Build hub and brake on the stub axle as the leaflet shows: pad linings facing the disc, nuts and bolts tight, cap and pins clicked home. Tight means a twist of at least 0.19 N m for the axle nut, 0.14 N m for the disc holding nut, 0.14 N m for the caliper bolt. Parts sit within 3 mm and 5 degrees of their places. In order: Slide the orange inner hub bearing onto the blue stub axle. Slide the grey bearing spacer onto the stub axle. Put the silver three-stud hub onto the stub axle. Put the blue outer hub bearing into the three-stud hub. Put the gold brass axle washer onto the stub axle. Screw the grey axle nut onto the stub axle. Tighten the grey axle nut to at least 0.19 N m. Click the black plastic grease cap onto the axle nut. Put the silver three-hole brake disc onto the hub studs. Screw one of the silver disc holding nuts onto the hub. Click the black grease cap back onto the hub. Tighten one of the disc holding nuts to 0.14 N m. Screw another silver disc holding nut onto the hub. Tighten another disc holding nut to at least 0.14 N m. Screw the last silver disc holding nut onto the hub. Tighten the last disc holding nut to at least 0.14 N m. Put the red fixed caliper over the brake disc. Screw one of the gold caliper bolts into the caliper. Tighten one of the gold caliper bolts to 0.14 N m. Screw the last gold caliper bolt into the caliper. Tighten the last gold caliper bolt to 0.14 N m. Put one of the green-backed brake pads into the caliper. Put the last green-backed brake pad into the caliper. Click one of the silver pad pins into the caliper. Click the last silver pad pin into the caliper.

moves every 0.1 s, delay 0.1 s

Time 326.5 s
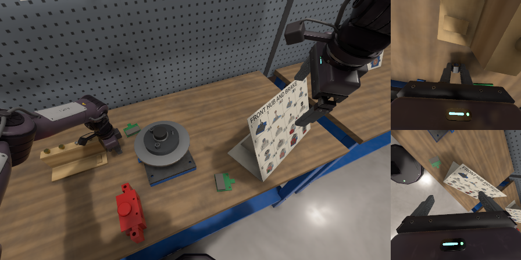C551 R559571328500596529520472594110e613510257 L412680366506600503449500586021e410569299 E500550

L501490497500496500500
L502492495500490500500
L503497492500482500500
L503499489500474500500
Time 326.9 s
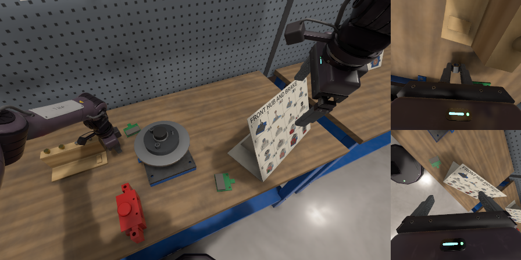C551 R559571328500596529520472594110e613510257 L413678365505600504439500579021e406567298 E500550

L504499488499468500500e491501493
L505499487499466500500e492502493
L506498488500466500500e492503493
L504499489500471499500
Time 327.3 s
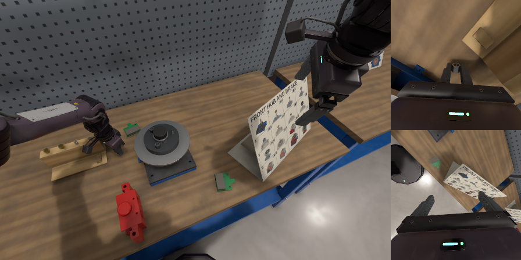C551 R559570328500596529520471594110e613509257 L414677360502600505409500541021e400567294 E500550

L503500491500478499500
L503501494500485500500
L502502497501491500500
L501504498
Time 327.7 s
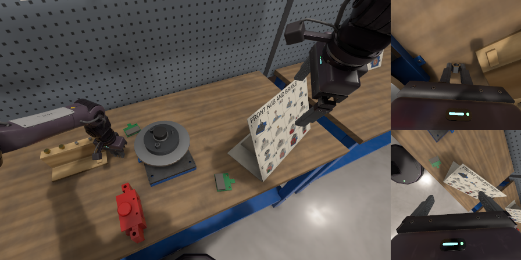C551 R559570328500596529520472594110e613510258 L416678358501600506401501512021e398569292 E500550

L500505498500499500517
L501503499
hold
L500499499
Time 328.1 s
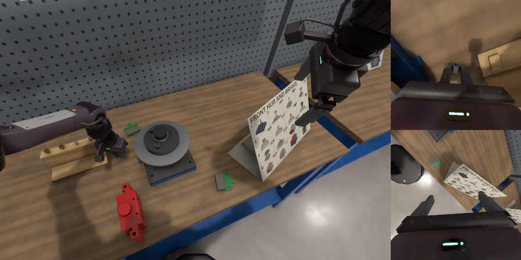C551 R559571328500596529520472594110e613510257 L416680357501600506401501510024e399570292 E500550

hold
hold
hold
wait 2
L500490499
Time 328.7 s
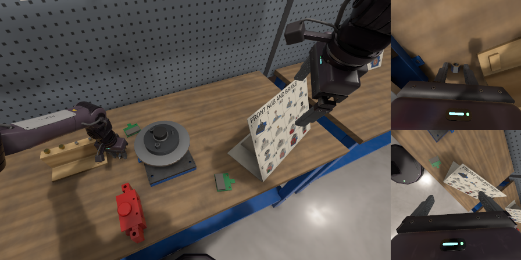C551 R559570328500596529520472594110e613510257 L416680357501600506401501510038e398570292 E500550

L500481499501501500500
L500475499502505501500
L500475497503512501504
L500481498507524502500
